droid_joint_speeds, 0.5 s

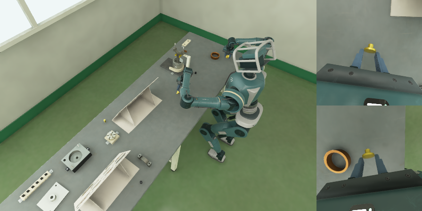R joints 38 98 -39 125 -96 92 119, 316 -448 64, 1 -21 -98, -100 -2 -1, 33. L joints 97 40 -95 106 -97 100 137, 465 207 77, 11 27 -96, 95 -30 3, 33. Torso joints 278. Base. Camera -46 1217 1409, 35 -47 -81, -82 -58 -1

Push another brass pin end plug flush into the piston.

[0.02, -0.19, 0.05, -0.02, 0.02, -0.09, -0.56, 0.78, 0.10, -0.09, -0.08, 0.06, -0.26, -0.14, -0.48, 0.78, -0.001, 0.000, 0.000, 0.000]
